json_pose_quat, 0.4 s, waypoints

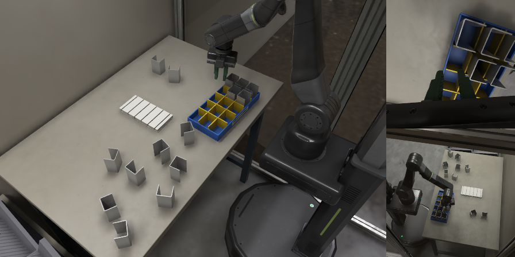R 469 -66 121, 0 0 -100, -95 -31 0, 24. Base. Camera -22 839 960, 38 -54 -75, -82 -57 0
{"arm": {"position": [0.469, -0.066, 0.121], "rotation": [0.000, -0.809, 0.588, 0.001], "gripper": 0.024}, "base": [0.000, 0.000, 0.000]}

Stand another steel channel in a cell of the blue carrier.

{"arm": {"position": [0.553, -0.053, 0.121], "rotation": [0.001, -0.957, 0.289, 0.000]}}
